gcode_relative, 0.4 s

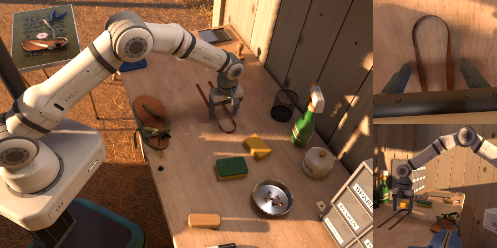R 459 524 908, 0 -1 -100, -73 -68 1, 84. Camera 668 -233 1748, -28 59 -76, 90 44 0

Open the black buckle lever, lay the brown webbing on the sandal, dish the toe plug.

G91 G1 X0.6 Y0.3 Z-12.1
